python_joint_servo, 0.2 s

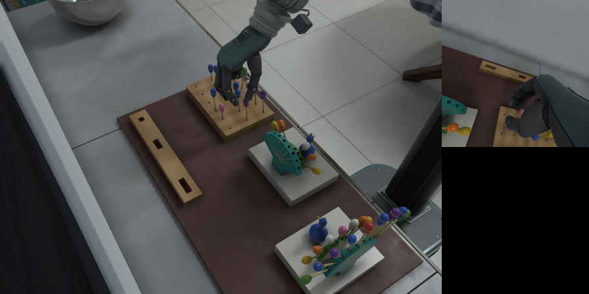R joints 110 59 -116 115 60 -57 86, 562 -178 1001, 5 22 -97, 97 -24 -1, 16, tips 15 31 125, 24 62 125, 6 62 125, -10 40 66, -21 39 59. Torso joints 701. Base. Camera 905 301 1585, -32 -52 -79, -85 53 0
arm.servo_j([1.913, 1.026, -2.022, 2.011, 1.048, -0.988, 1.505])
arm.gripper.move(0.016)
arm.move_thumb(0.015, 0.031, 0.125)
arm.move_index(0.024, 0.062, 0.125)
arm.move_middle(0.006, 0.062, 0.125)
arm.move_ring(-0.010, 0.040, 0.066)
arm.move_little(-0.021, 0.039, 0.059)
torso.move(0.701)
base.move(0.000, 0.000, 0.000)

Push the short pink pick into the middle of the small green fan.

arm.servo_j([1.923, 0.973, -2.036, 1.962, 1.059, -1.080, 1.500])
arm.gripper.move(0.015)
arm.move_thumb(0.015, 0.032, 0.124)
arm.move_middle(0.006, 0.063, 0.125)
arm.move_ring(-0.010, 0.040, 0.065)
arm.move_little(-0.022, 0.039, 0.059)
